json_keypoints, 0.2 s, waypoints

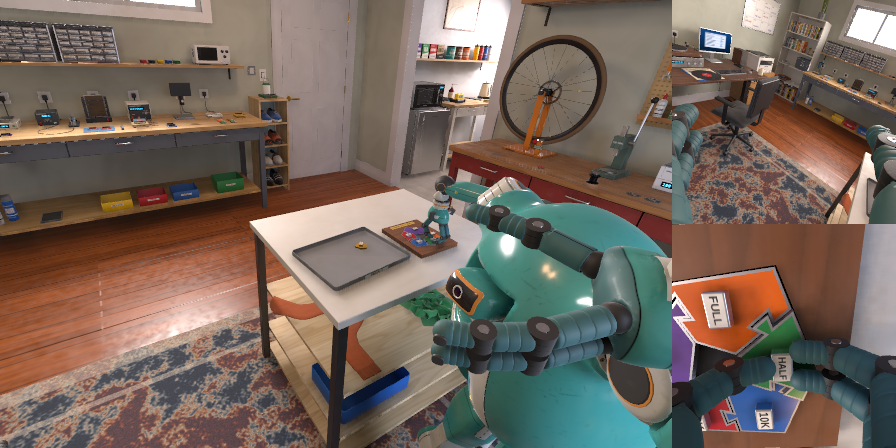R 0 -675 26, 1 0 -100, -54 84 -1, 9, tips 0 -14 129, 12 12 131, -12 12 130. L 308 290 539, 90 -43 -7, -40 -88 24, 126, tips 0 75 145, 12 -74 147, -12 -74 147. Base. Camera 425 523 693, -3 -89 -45, -100 1 5
{"right": {"points": [-0.8, -674.6, 145.7, 8.2, -687.1, 25.8, -7.4, -662.5, 25.6], "thumb": [0.0, -14.4, 128.9], "index": [11.5, 11.9, 130.6], "middle": [-11.5, 11.8, 130.4]}, "left": {"points": [199.6, 341.5, 547.9, 278.4, 225.6, 557.3, 336.9, 354.6, 521.6], "thumb": [0.0, 75.1, 145.4], "index": [11.5, -74.1, 146.5], "middle": [-11.5, -74.1, 146.5]}, "base": [0.0, 0.0, 0.000]}

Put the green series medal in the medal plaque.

{"right": {"points": [-0.8, -674.6, 142.7, 5.8, -683.3, 22.7, -4.9, -666.4, 22.6], "thumb": [0.0, 3.1, 117.3], "index": [11.5, -4.2, 121.8], "middle": [-11.5, -4.1, 120.4]}, "left": {"points": [199.6, 341.6, 547.9, 278.4, 225.7, 557.3, 336.9, 354.7, 521.6]}}
